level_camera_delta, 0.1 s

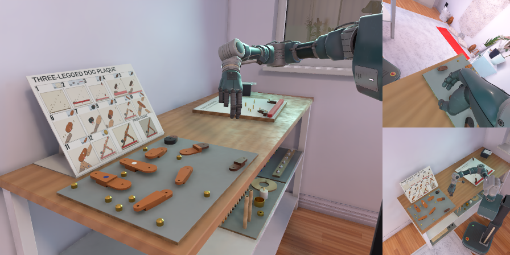R 145 246 928, -1 100 -1, -8 -1 -100, 31, tips 15 24 124, 24 70 125, 6 70 125, -10 40 66, -22 39 59. Base. Camera 368, 0 31 95, 100 0 0

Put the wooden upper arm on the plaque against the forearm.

R500511450500467501501t500500500m500500500r500500499l500500500 B500500500
